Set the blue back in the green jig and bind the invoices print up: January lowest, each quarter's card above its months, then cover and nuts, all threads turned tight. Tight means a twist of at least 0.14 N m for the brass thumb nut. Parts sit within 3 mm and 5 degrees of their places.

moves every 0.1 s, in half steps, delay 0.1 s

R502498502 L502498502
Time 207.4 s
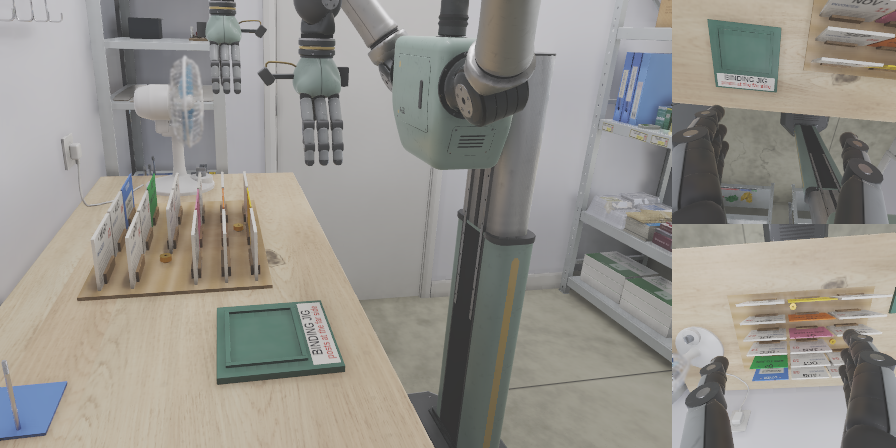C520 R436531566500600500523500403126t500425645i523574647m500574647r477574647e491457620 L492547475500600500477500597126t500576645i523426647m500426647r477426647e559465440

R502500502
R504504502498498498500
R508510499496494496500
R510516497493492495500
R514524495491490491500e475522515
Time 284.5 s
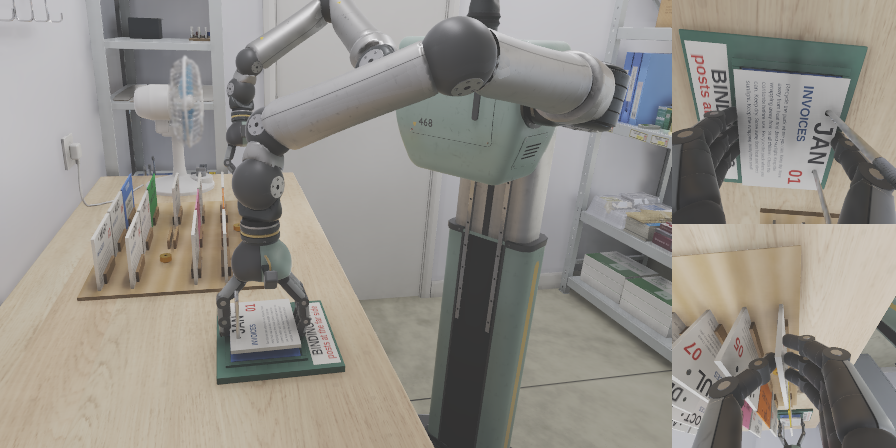C520 R440596597508594466597500522003t500487645i523508646m500507646r477507646e497484639 L474612437502600499402502478100t500562645i523444646m500444647r477444647e541508432

R504494500i500496498m500495498r500495498 Lt500490502i500506501m500505501r500505501
R504476500 Lt500497500i500502500m500502500r500502500
R504450500 Lt500501500i500499500m500499500r500499500
R504414500
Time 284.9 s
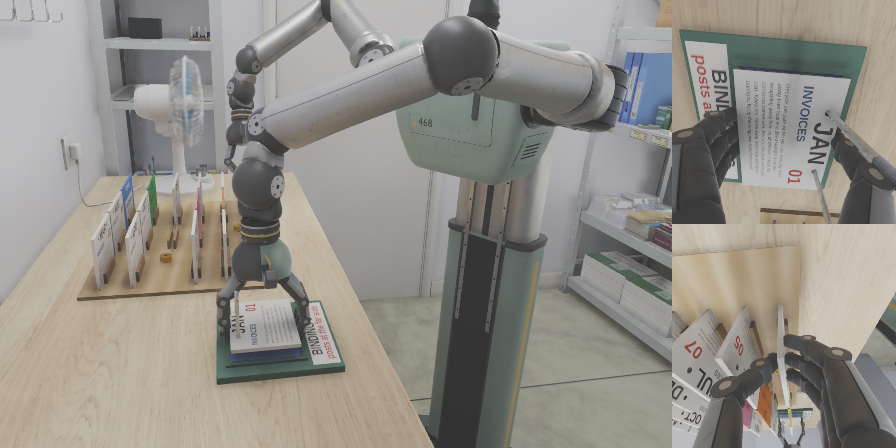C520 R440593598508594466597500522002t500488644i523507646m500507646r477507646e499482639 L474612437502600499402502478102t500563645i523443646m500443647r477443647e541508432

R508388501 Li500499500m500499500r500499500
R520384502e553458486 L504492500t500501500i500499500m500499500r500499500
R530400499e550484501 L504480500t500503500i500497500m500497500r500497500
R524434483499500494500e519510512 L502444500t500506500i500492500m500493500r500493500e505462508
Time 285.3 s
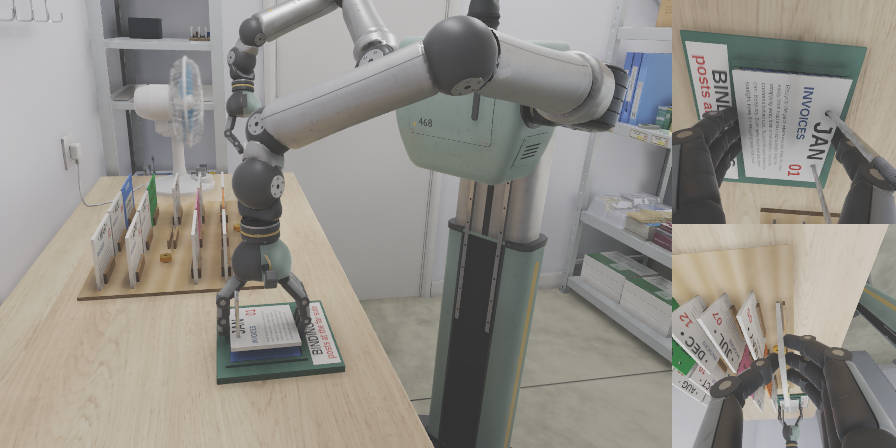C520 R443571598507594467598500522002t500488644i523507646m500507646r477507646e512474637 L474611436502600499402502478104t500564644i523442646m500442647r477442647e542507432

R514468460499502488500e477526512 L502408502t500506500i500490500m500490500r500490500
R500486422496504478500e434528501 L497388510498502504500t500506501i500492501m500489500r500491500
R490492390493506473500 L497390524499504512500i500493500m500493500r500493500
R489492372495506468500 L493406549497508526500
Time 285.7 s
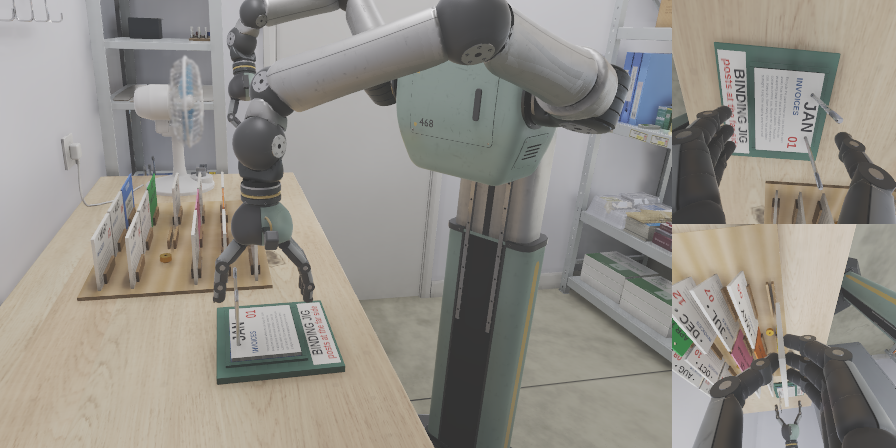C520 R445564586517592465597490520002t500488644i523507646m500507646r477507646e501479637 L474591439499600499402498479123t500571645i523432647m500430647r477431647e547492432

R490490366495506468500e385526460 L490422577494514539500t500501500i500498500
R492490370495506468500e391530453 L486430598493518549500
R493490378493506471500e398536448 L485434604491518551500
R492492386493508473500e410534445 L485440602493516549500
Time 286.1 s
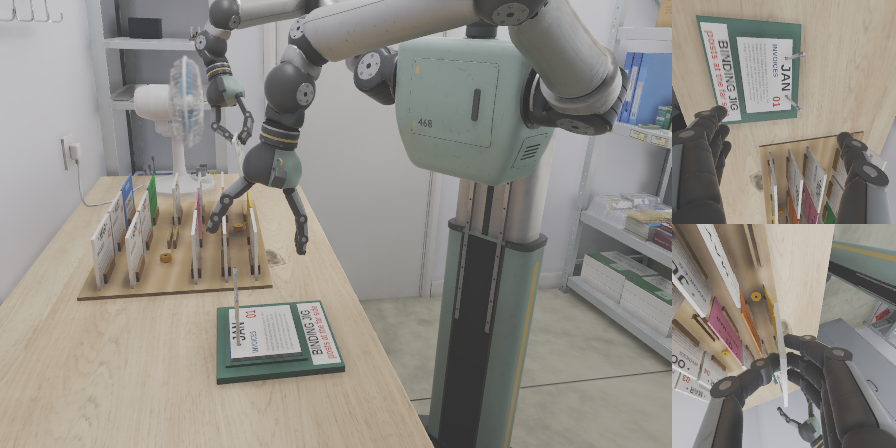C520 R443562557537585462593467516002t500488644i523508646m500507646r477507646e478485627 L469574455468595495406468491126t500572645i523429646m500429647r477429647e557483428

R489492393493508473500e425516439 L482444596493516547500
R488492391493508473500e440494430 L475452591493516547500
R490490384493506473500e447486421 L466458594493518549500
R491490380493506473500e445500421 L459464591493518547500
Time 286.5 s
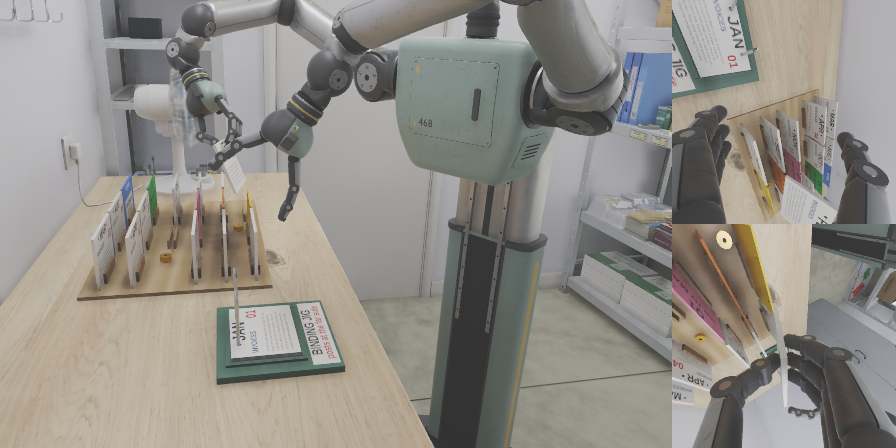C520 R441560533552574457584448513002t500488644i523508646m500507646r477507646e464485611 L463562477436577495423436505126t500572645i523429647m500429647r477429647e556479432

R492490384493506475500e445524431 L456478575494514539500
R492492404494506479500e454534447 L459492553497508526500
R496494438494506485500 L473502527497504514500
R499494468495504492500 L489502509499502506500
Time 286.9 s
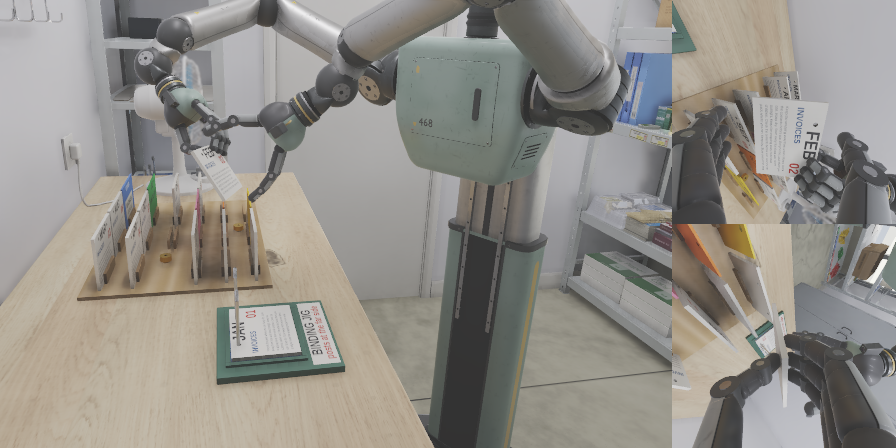C520 R439559510563562454574433511002t500488644i523508646m500507646r477507646e454490599 L452559491419559498442420514126t500572645i523429647m500429647r477429647e549481438

R505494487
L506498499
hold
hold
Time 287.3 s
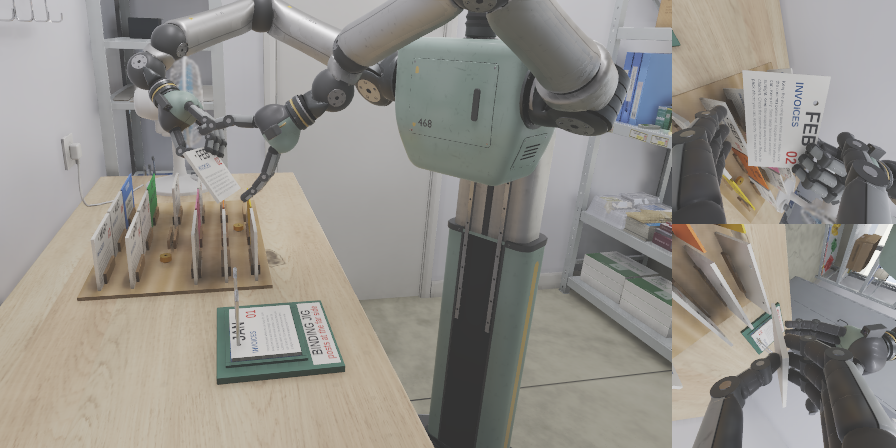C520 R439558507564560452572432512002t500488644i523508646m500507646r477507646e454491599 L452559491418557498443419515126t500572645i523429647m500429647r477429647e549481438

hold
L494504501t500499500i500501500m500501500
L486510501500500498500t500495500i500505500m500504500r500504500
L478518500t500495500m500505500
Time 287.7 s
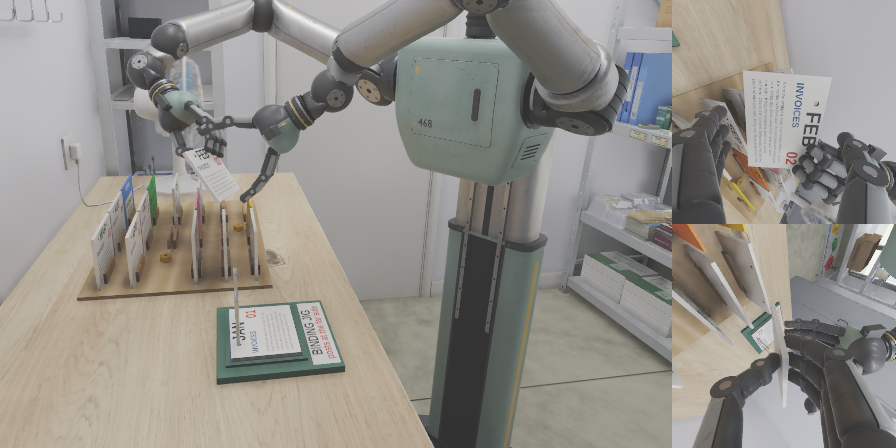C520 R439558507564560452572432512002t500488644i523508646m500507646r477507646e454491599 L450560491418558498443419515125t500572645i523429647m500430647r477429647e547483439

L474520501t500496500i500505500m500504500r500504500
L480514498t500497500i500505500m500504500r500504500
L492506499t500497500i500505500m500504500r500504500
Li500504500m500504500r500504500
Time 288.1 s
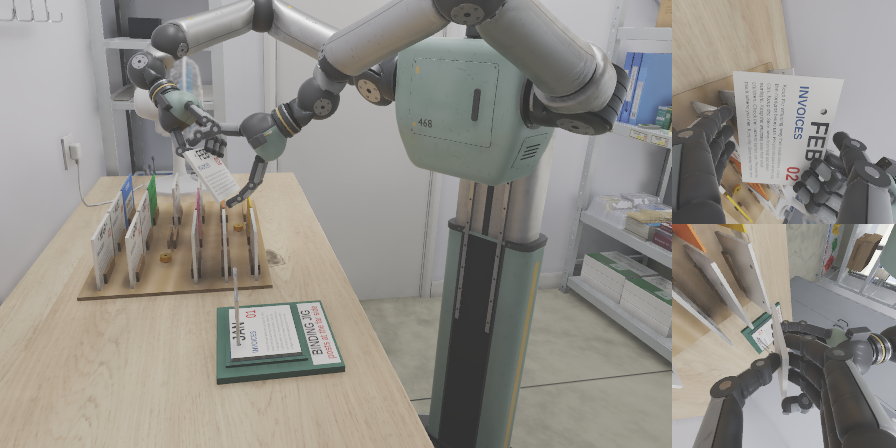C520 R439558507564560452572432512002t500488644i523508646m500507646r477507646e454491599 L445564491419559498442420515114t500567645i523437647m500436647r477435647e545486440

L504498500500498500500t500497500i500504500m500504500r500503500
Lt500497500i500504500m500504500r500503500
Rt500508497i500496499m500494497 L504496502500500500500t500497500i500505500m500504500r500503500
R502498500 Lt500497500i500505500m500504500r500503500
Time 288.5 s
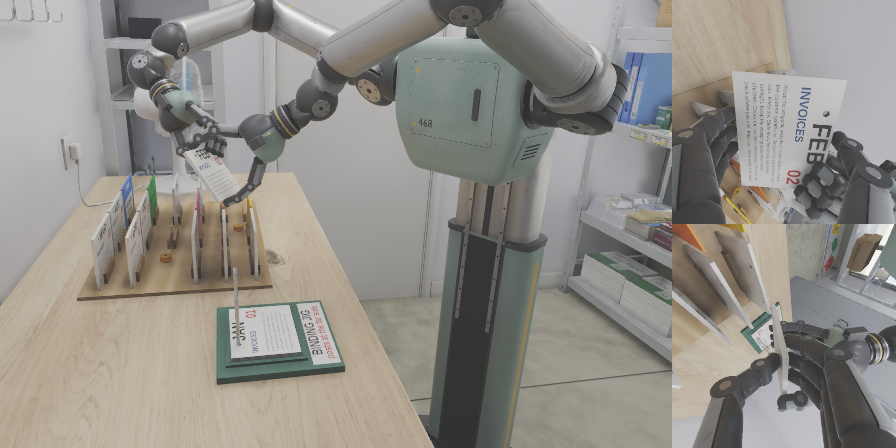C520 R439558507564560452572432512002t500488644i523508646m500507646r477507646e454491599 L445564491419559497442420514105t500563645i523441647m500440647r477439647e544486440

Lt500497500i500499500m500504500r500503500
Lt500501500i500499500m500499500r500504500
Lm500499500
Rt500506498i500497499m500495498r500496498 Lt500498500i500502500m500501500r500499500
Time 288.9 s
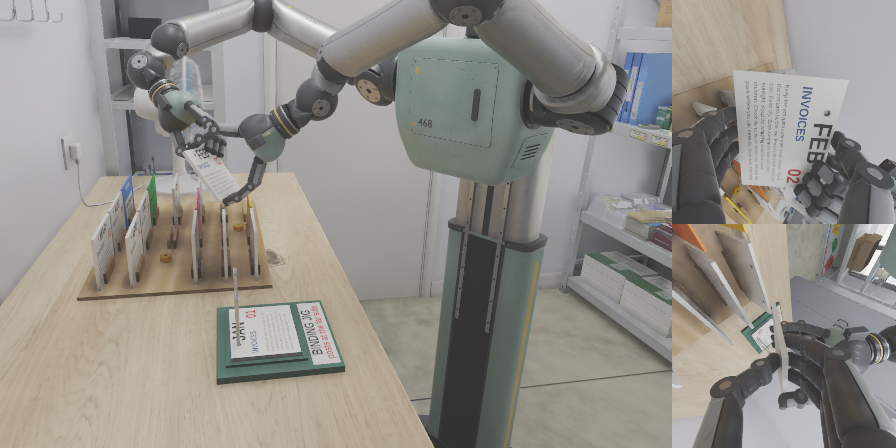C520 R439558507564560452572432512002t500488644i523508646m500507646r477507646e454491599 L445564491419559498441420514105t500563645i523441647m500441647r477442647e545486440

Rt500502499i500499499m500498499r500499499 L502498500t500492501i500504501m500504501r500502501
R502496502t500499500i500501500m500501500r500501500 Lt500487502i500506501m500507501r500504501
Lt500488501i500507501m500507501r500507501
Rt500499500i500501500m500501500r500501500 Lm500507500
Rt500499500i500501500m500501500r500501500 Lt500489501
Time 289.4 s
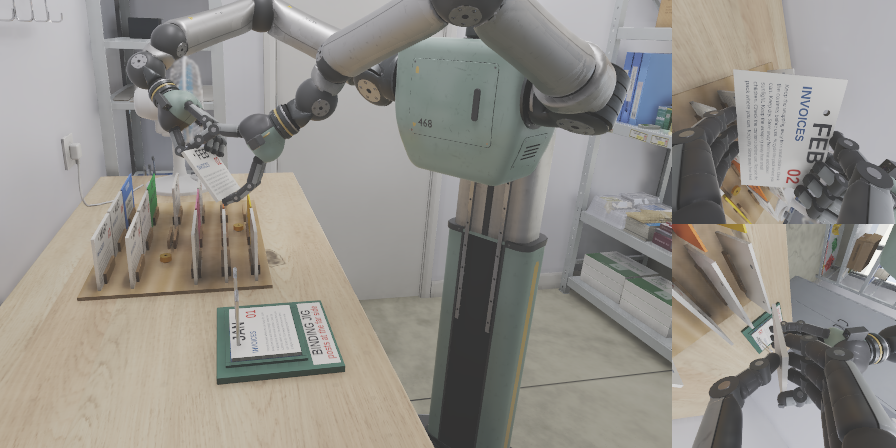C520 R439558507564560452572432512005t500486644i523510647m500509646r477509646e454491599 L445564491419559498442420514101t500560645i523442647m500442647r477442647e544486440

R502496502t500497500i500503500m500503500r500503500
R497490506t500492500i500508500m500508500r500509500 Lm500507501
R487482511500500502500i500509500m500509500r500510500 L506498497
R469480515501498508500 L515502486501498494500
R451484515503496514500t500498500 L525508467502494484500
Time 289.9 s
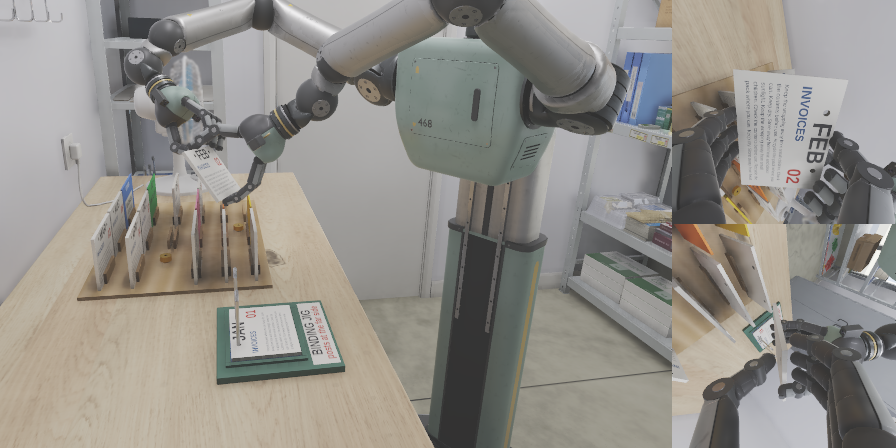C520 R434555510563561452574434512020t500480644i523518647m500517646r477517646e455488598 L446564490420560497440421514101t500561645i523443647m500442647r477442647e545486439

R426504506505494528500m500502500 L542518439507490469500e524490475
R409530492506492542500 L555528414510486457500
R396548483509490551500 L566532397509482451500
R391558479510490555500 L569536394510482447500
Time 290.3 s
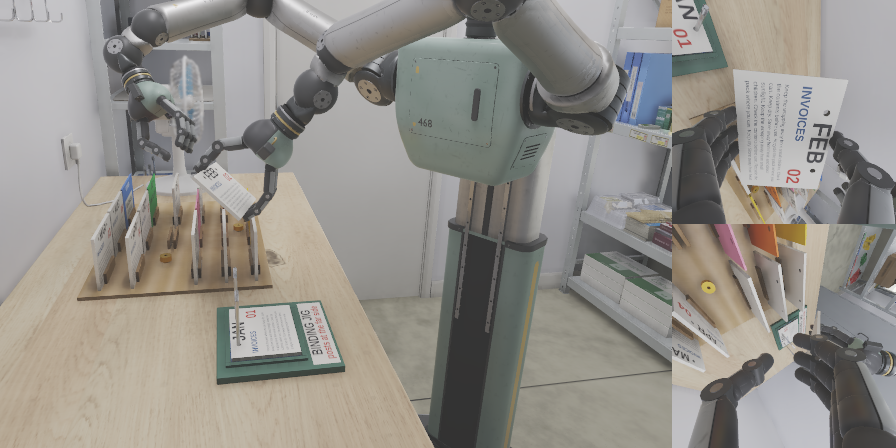C520 R415561509546578458588455515022t500479645i523519647m500519646r477519646e454482582 L457570473441580495420441502101t500561645i523443647m500442647r477442647e552484432

R391568479508490555500 L570536396510482447500
R393578481508490555500 L570536396510482447500e510508483
R410576485507492548500 L568540398510482447500
R432566489506494538500 L564542403509482449500
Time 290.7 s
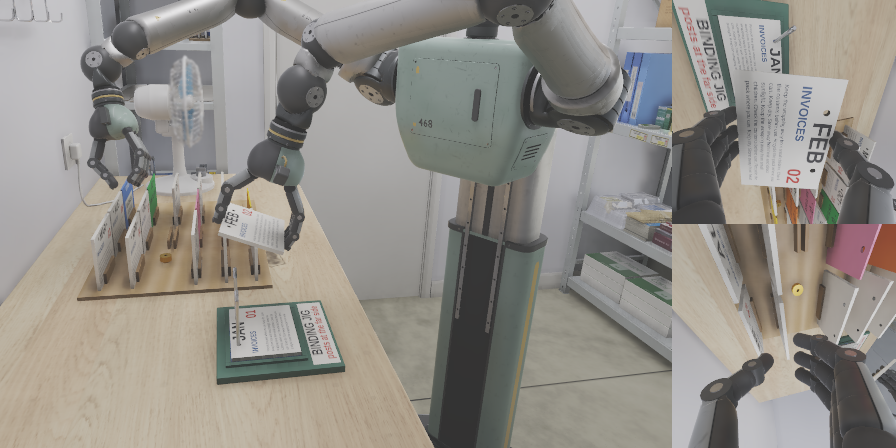C520 R391577504517592466597490521023t500479645i523519647m500519646r477519646e451485568 L472579451477597497404477486101t500561645i523443647m500442647r477442647e555486427

R461544494503498524500 L554542420508486459500
R488520497 L538536444505490471500
R500504500 L523522469
R504498502500500502500 L511506493500498496500
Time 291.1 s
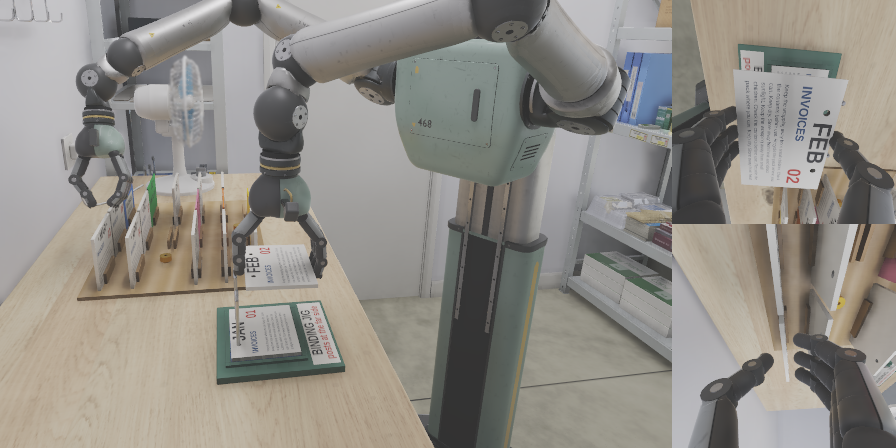C520 R385583503508594467598500522023t500479645i523519647m500519646r477519646e449488565 L481587438499600501402499478101t500561645i523443647m500442647r477442647e553491427

L506500499500500498500
hold
hold
hold
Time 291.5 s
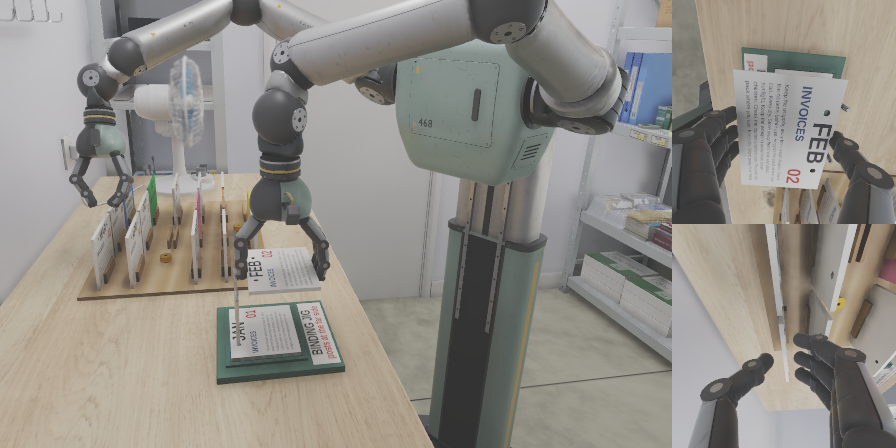C520 R385583503507594467598500522023t500479645i523519647m500519646r477519646e449488565 L481587438500600501402500478101t500561645i523443647m500442647r477442647e552491427

R504508500 L496500498
R504522502 L488500497498500500500
R502540502500498500500 L476500497
R502550502 L469502495498500498500
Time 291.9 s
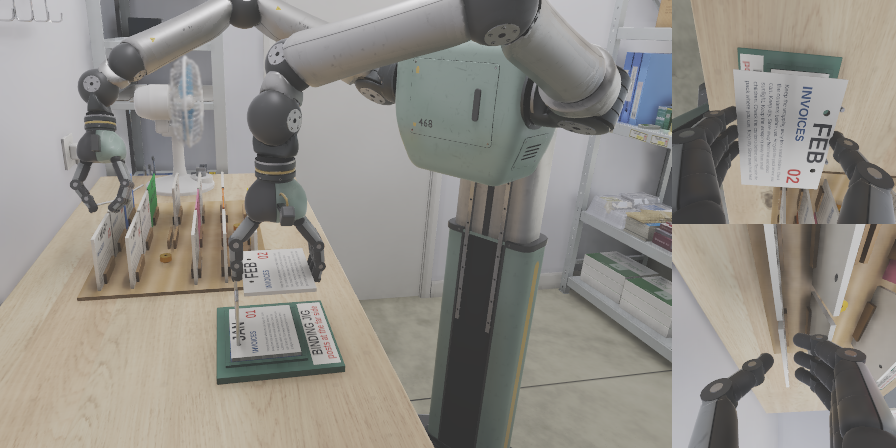C520 R385588503508594467597500523023t500479645i523519647m500519646r477519646e448491564 L478588437500600501402500478101t500561645i523443647m500442647r477442647e549492430

R502544502 L477502494
R504528500 L487500495
R506508499 L500502498
L506506499
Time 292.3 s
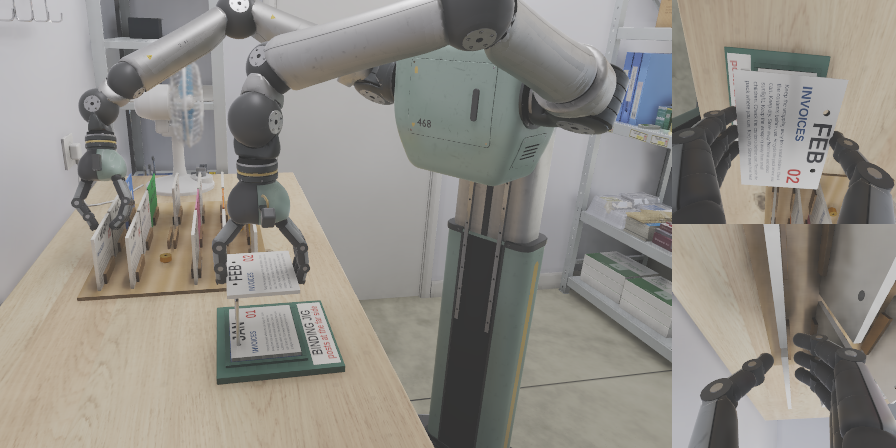C520 R385596503508594467597500523023t500479645i523519647m500519646r477519646e447494564 L474589436501600500402501478101t500561645i523443647m500442647r477442647e546493433

L506508499
L502508500
R502500502
hold
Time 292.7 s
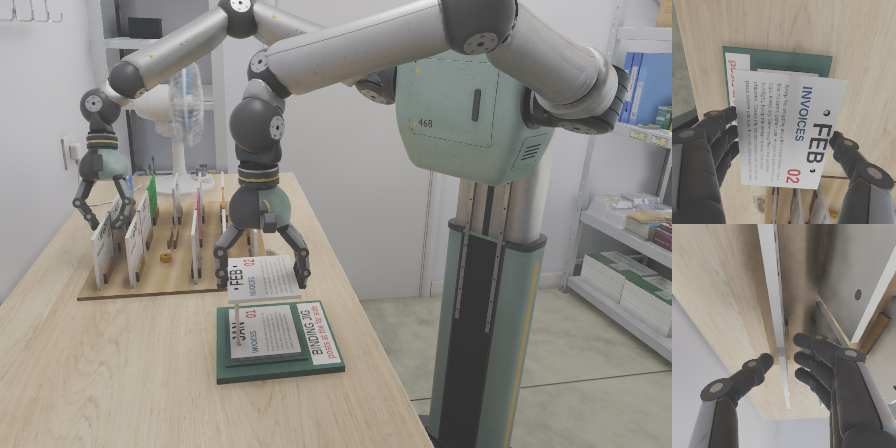C520 R385596503508594467597500523023t500479645i523519647m500519646r477519646e447494564 L474591436501600500402501478101t500561645i523443647m500442647r477442647e545495433

hold
hold
R504496500 L504498500
hold
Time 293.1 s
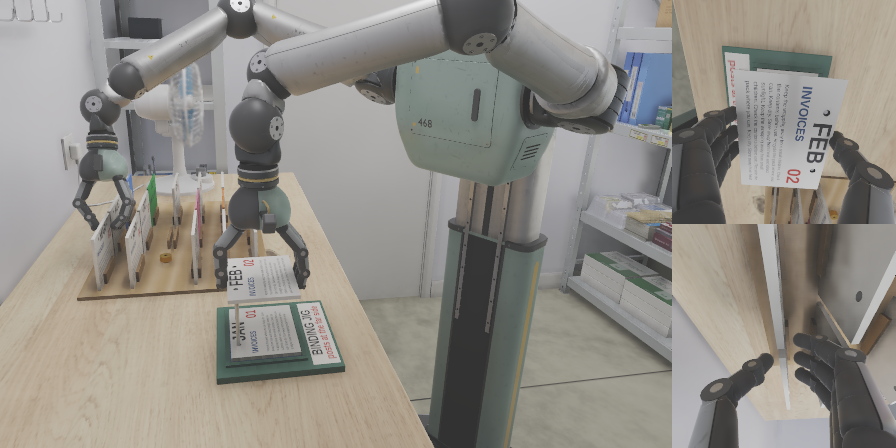C520 R385596503508594467597500523023t500479645i523519647m500519646r477519646e447494564 L474591436501600500402501478101t500561645i523443647m500442647r477442647e545495433

hold
R504496500
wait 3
Rt500503500i500497500m500497500r500497500 L504510500
Rt500504500i500495500m500495500r500496500 L504524500
Rr500496500 L504542500
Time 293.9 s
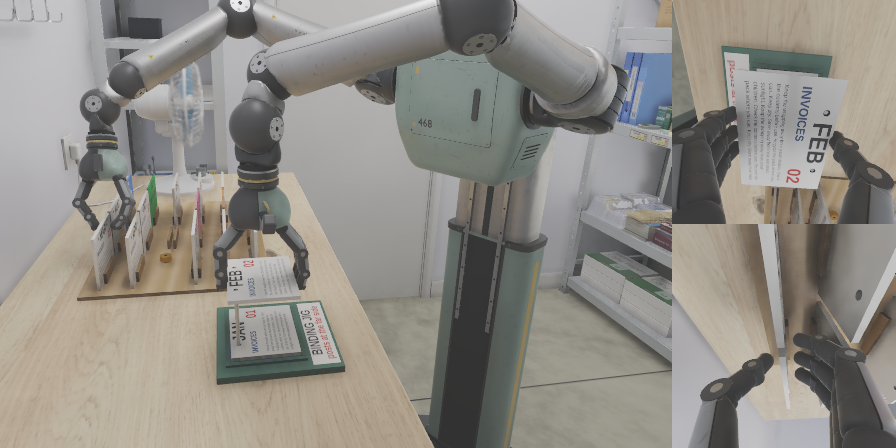C520 R385595503508594467597500523020t500480645i523518647m500518646r477518646e447494564 L474592436501600500403501478101t500561645i523443647m500442647r477442647e545496432

Rt500504500i500495500m500495500r500496500 L504556502
Rt500504500i500495500m500495500r500496500 L504566502
Rt500504500i500495500m500495500r500496500 L504564502
Rt500504500i500495500m500495500r500496500 L504550500
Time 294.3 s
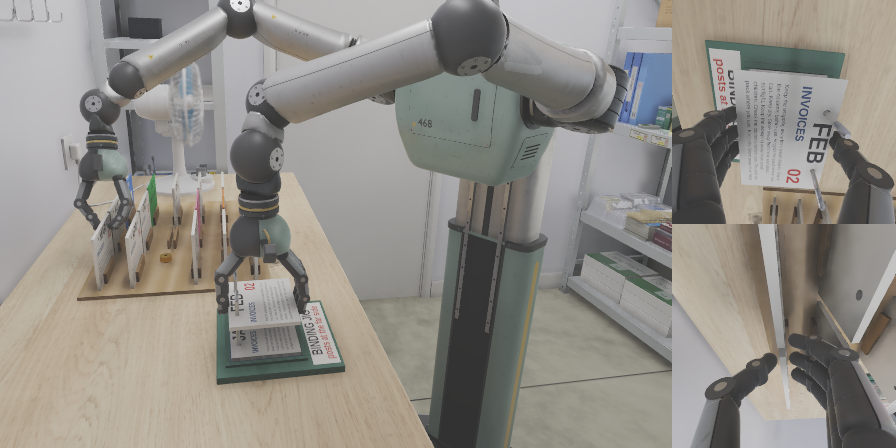C520 R385596503508594467597500523010t500484644i523512647m500512647r477513646e447494564 L474605436501600500403501478101t500561645i523443647m500442647r477442647e542505431

Rt500504500i500495500m500495500r500496500 L504532500
Rt500504500i500495500m500495500r500496500 L504514502
Rt500499500i500495500m500495500r500495500 L504504502
Ri500500499m500500499r500495500
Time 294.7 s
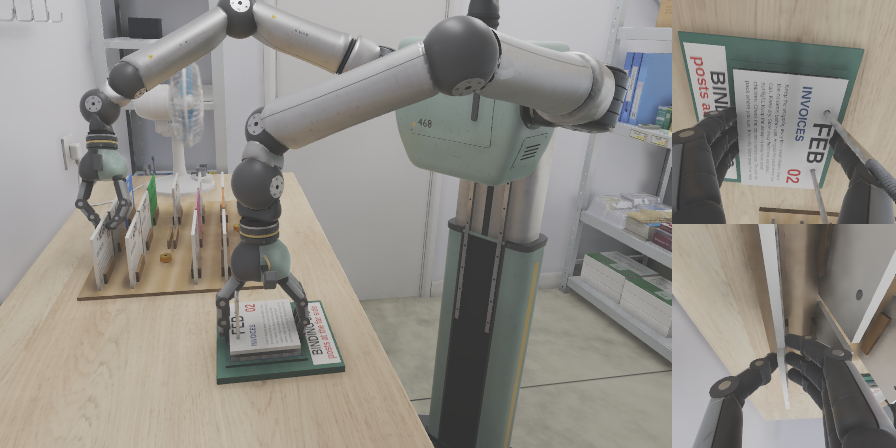C520 R385596503508594467597500523003t500487645i523508647m500508647r477509646e447494564 L474612436501600500403501478101t500561645i523443647m500442647r477442647e542508431

Rt500501500i500498499m500498499r500501500
Rt500507498i500497499m500497499r500500499
Rt500511496i500495498m500494498r500498498
R504494500t500512495i500494498m500493497r500496498 Lt500491501i500505500m500506501r500504500
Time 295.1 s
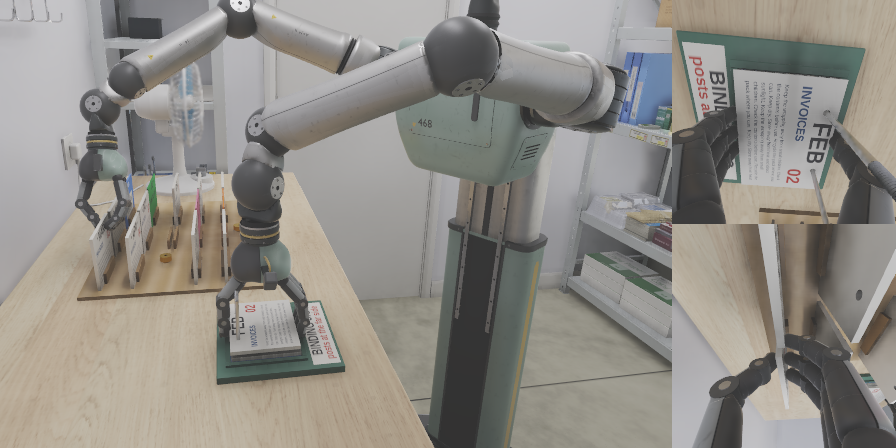C520 R385596503508594467597500523002t500487645i523507647m500507647r477508646e447494564 L474612436501600500403501478101t500561645i523443647m500442647r477442647e542508431

R504476500 Lt500497500i500502500m500502500r500501500
R504450500m500493497 Lt500501500i500499500m500499500r500499500
R506412499
R508386499 L504496502t500501500i500499500m500499500r500499500
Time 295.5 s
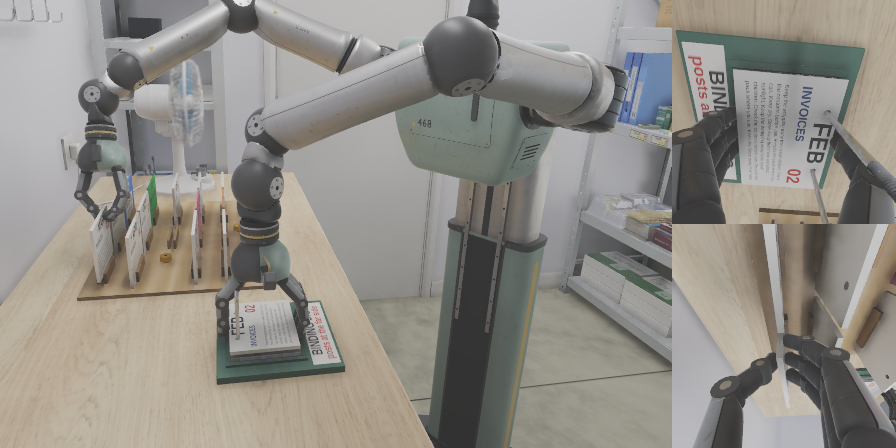C520 R385586503508594467597500523001t500488645i523507647m500507647r477508646e449489565 L474612436501600500403501478104t500562645i523441647m500441647r477441647e542508431

R521382504 L504490502i500499500m500499500r500499500
R535400506500500498500 L504480500t500503500i500497500m500497500r500497500
R547432505499502490500 L504446500t500506500i500493500m500493500r500493500
R561464506498504478500 L502408502500500502500t500508500i500491500m500491500r500489500e511442509
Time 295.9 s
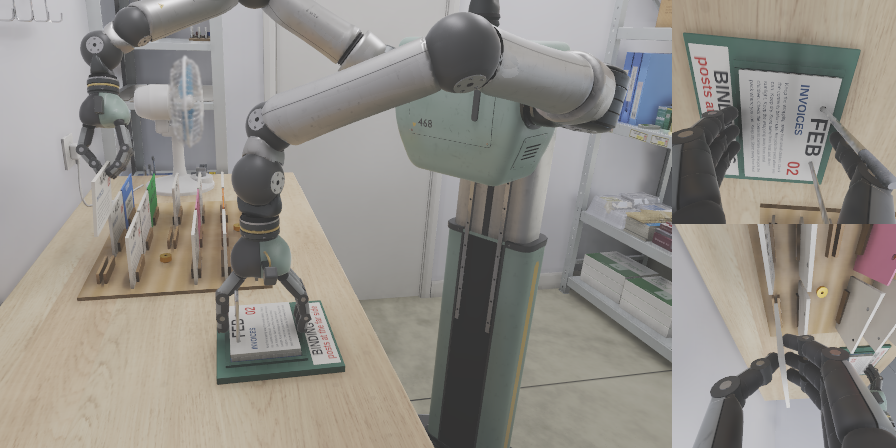C520 R392565504510594466598498522001t500488645i523506647m500507647r477508646e456477570 L474606436501600500402501478109t500565645i523438647m500438647r477438647e543504431

R587482505494508462500 L501388510499502506500t500505501i500491500m500491500
R611482506491510449500 L499386524497504512500t500505500
R623482507490512443500 L494404555495508525500
R629482507492512439500 L489420584492514539500
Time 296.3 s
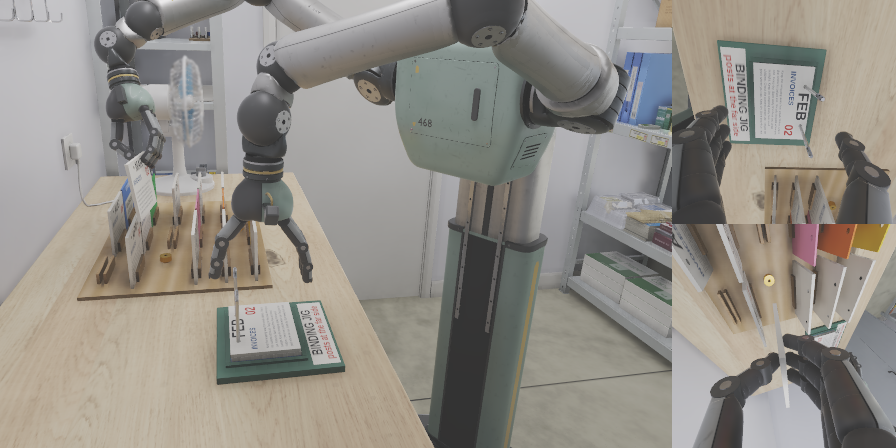C520 R414561506538584460593466516001t500488644i523507647m500507647r477508646e456478582 L472583443490599497402489481125t500571645i523429647m500429647r477429647e550489430

R623482505492510443500 L486432600491518547500
R609486505490510447500 L483434606491518551500
R577490504494508462500 L479436611492518553500
R545494503496504478500 L476438613492520555500e504474520
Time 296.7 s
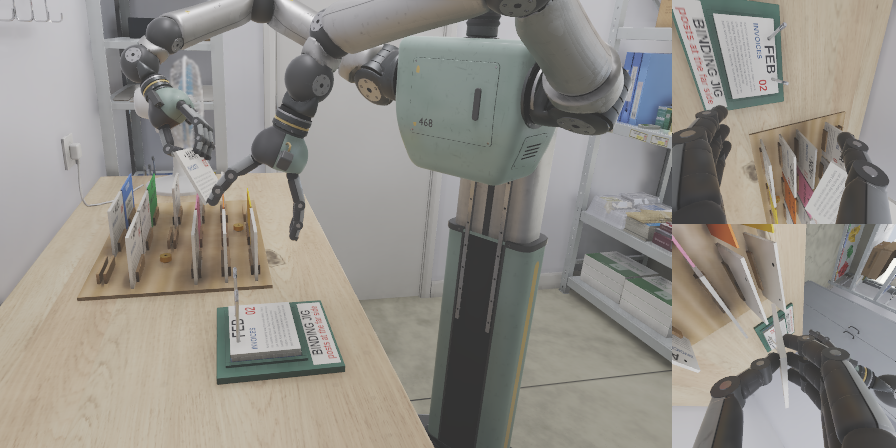C520 R436559507561563453575435512001t500488644i523507647m500507647r477508646e454488597 L467569465454588493412453497126t500573645i523429647m500429647r477429647e557481429

R522496502497502490500 L467446610492520553500e487480532
R510498501 L457456603491520551500e470494539
R502498500500500498500t500509496m500492496r500495498 L452474583492516543500
L456490561495510533500
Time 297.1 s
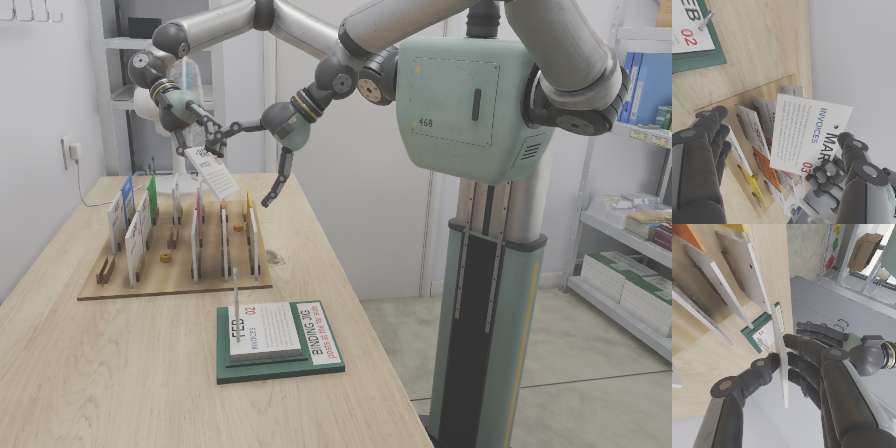C520 R439558507564560452572432512001t500488644i523507647m500507647r477508646e454490599 L456559487424565496435425512126t500573645i523429647m500429647r477429647e552479437

R504498498 L469500531498506518500
L485504510
R506496499 L498500500
hold
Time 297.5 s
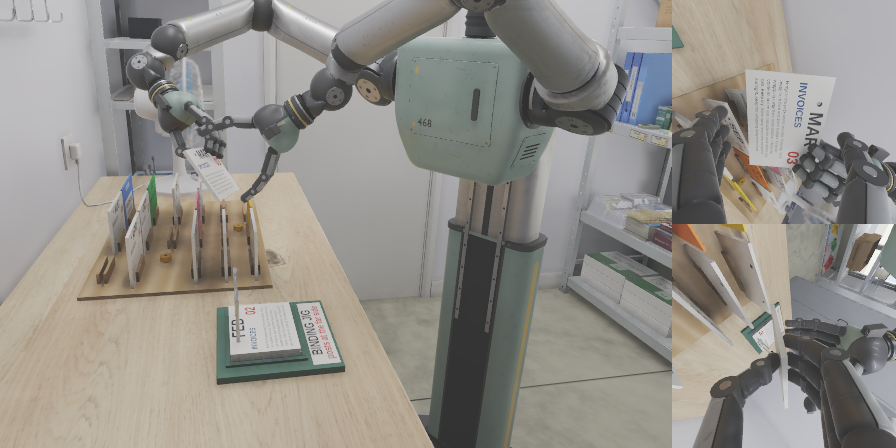C520 R439558507564560452572432512001t500488644i523507647m500507647r477508646e454490599 L451559491419559497441420515126t500573645i523429647m500429647r477429647e548481439

hold
hold
L502500500
hold
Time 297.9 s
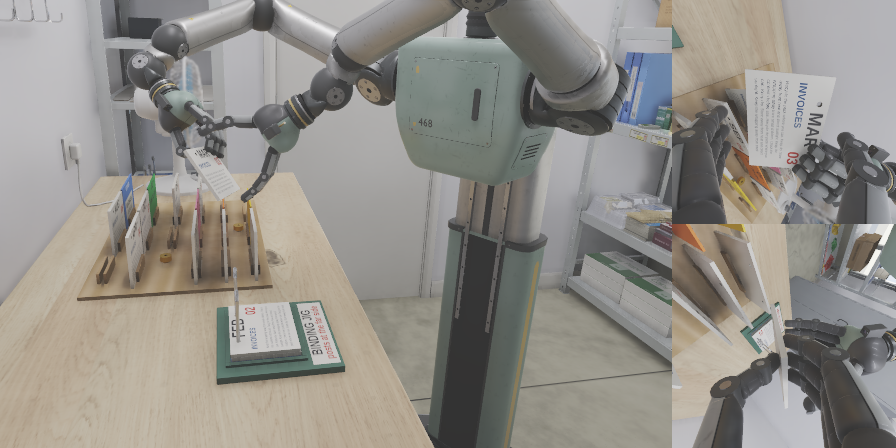C520 R439558507564560452572432512001t500488644i523507647m500507647r477508646e454490599 L451559491419559497441420515126t500573645i523429647m500429647r477429647e548481439

hold
L504498500
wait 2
L494504501498498502500t500496500i500503500m500503500r500502500
L486510501494498503500t500495500i500505500m500505500r500504500
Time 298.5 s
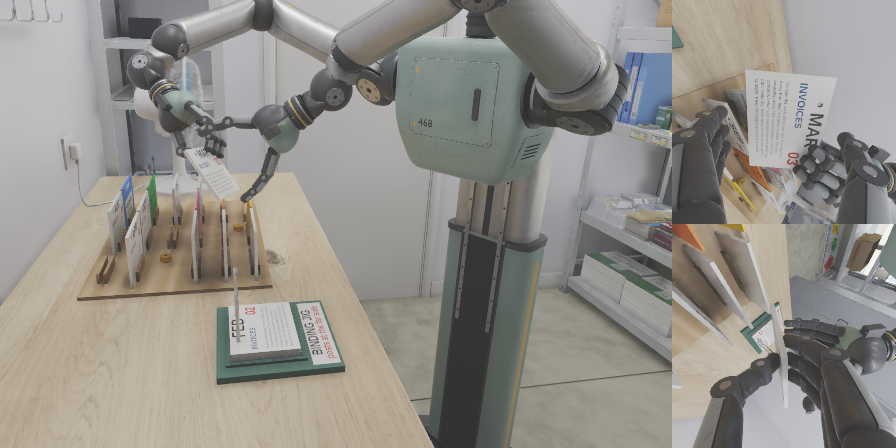C520 R439558507564560452572432512001t500488644i523507647m500507647r477508646e454490599 L451560491419559497441420515126t500573645i523429647m500429647r477429647e547482440

L478516500t500495500
L474518499498500502500t500496500i500504500m500504500r500503500
L482512498t500497500i500504500m500504500r500503500
L494504499i500504500m500504500r500503500
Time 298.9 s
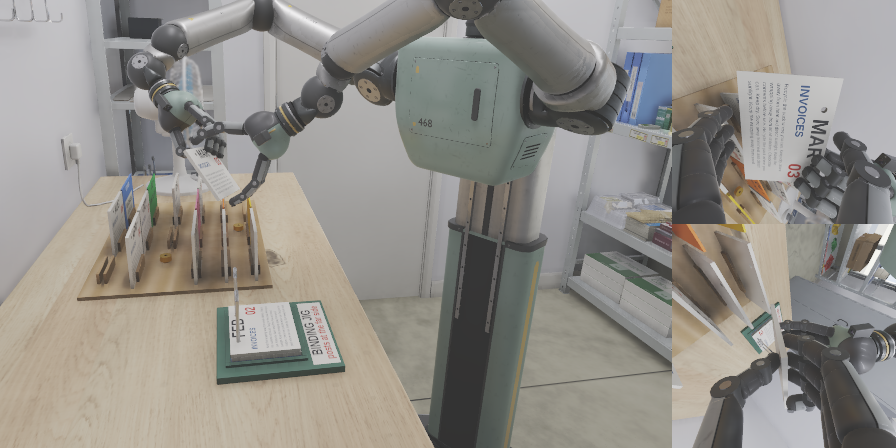C520 R439558507564560452572432512001t500488644i523507647m500507647r477508646e454490599 L445563491419558495442420516114t500567645i523435647m500435647r477434647e544485442

Lt500498500i500504500m500504500r500503500
L504498502t500497500i500504500m500504500r500503500
Lt500497500i500504500m500504500r500503500
Lt500497500i500504500m500504500
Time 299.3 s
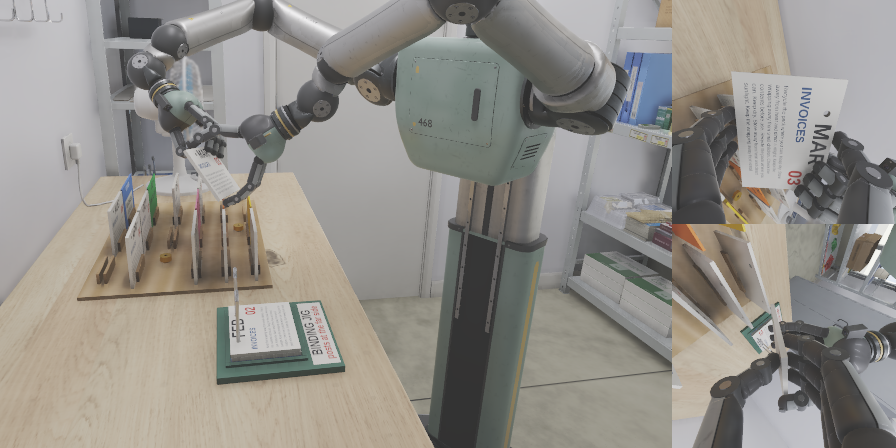C520 R439558507564560452572432512001t500488644i523507647m500507647r477508646e454490599 L445564491418557495443420516106t500564645i523440647m500440647r477438647e544485442

Lt500497500i500504500m500504500r500503500
Lt500501500i500499500m500504500r500503499
Li500499500m500499500
Lr500503499
Lr500504500
Lr500505500
L504496500t500495500i500501500m500501500r500502500
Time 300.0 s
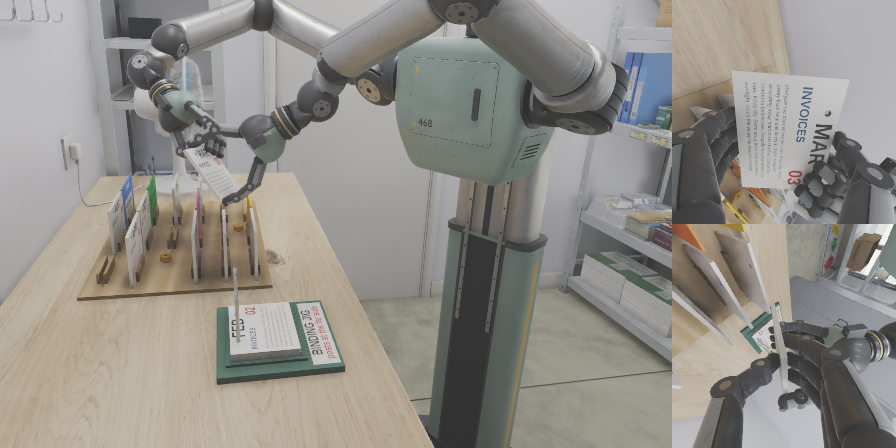C520 R439558507564560452572432512001t500488644i523507647m500507647r477508646e454490599 L445564491418558495443420516105t500564645i523441647m500441647r477443646e544485442

Lt500490501i500503501m500504501r500504501
Lt500486501i500506501m500506501r500506501
Li500506501m500506501r500508501
Lt500488501i500506500m500507500r500509501
Lr500510501
Rt500504499i500498499m500495498r500497499
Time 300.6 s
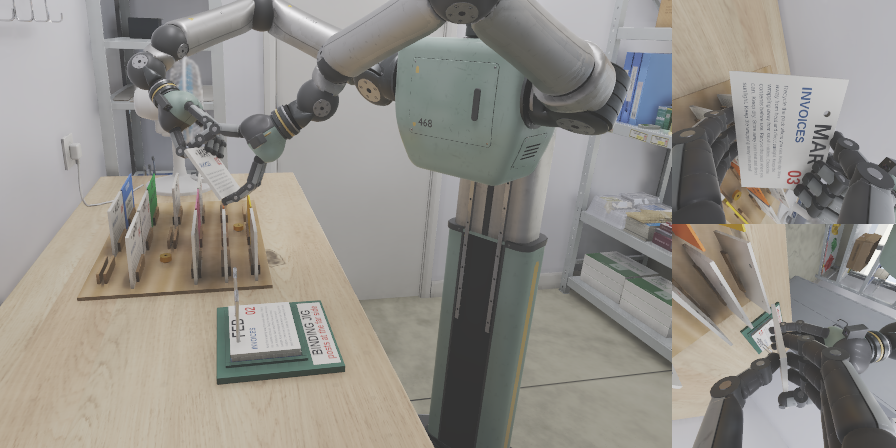C520 R439558507564560452572432512001t500488644i523507647m500507647r477508646e454490599 L445564491418558495442420516100t500560645i523443647m500443647r477443646e544485442

R502496502t500501500i500500501m500499500r500499500 Lm500506501r500509501
Rt500499500i500501500m500501500r500501500
hold
Rt500499499i500501499m500501499r500501499
Ri500502500m500501500r500501500
R500492504t500495500i500505500m500505500r500505500
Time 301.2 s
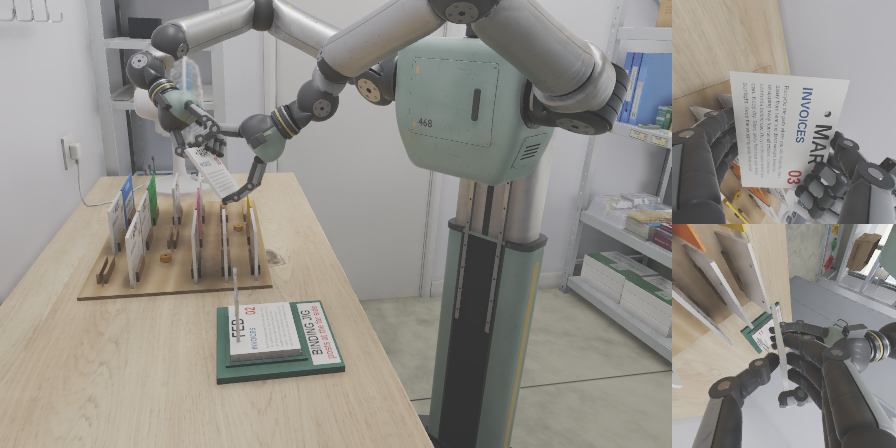C520 R439558507564560452572432512005t500486644i523508647m500509647r477509646e454490599 L445564491418558495443420516100t500561645i523443647m500443647r477444647e544485442

R493484511t500490500i500511500m500511500r500509500
R484480522500498504500t500492501m500510500 L509500493500498496500
R474482539503498512500 L518504480503496490500
R470496559504496524500t500499500r500503500 L533512454506492477500e520494476
